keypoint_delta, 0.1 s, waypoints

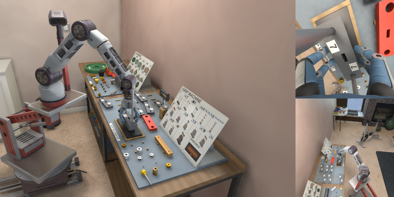R -92 714 1141, 0 100 0, 100 0 4, 58, tips 18 -44 146, 18 30 146, -18 44 146, -18 -30 146. Base. Camera 798, 2 44 90, 100 -4 0

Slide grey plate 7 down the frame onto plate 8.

R499501500487500500514500501t500498500i500512500m500503500r500488500 B500500501
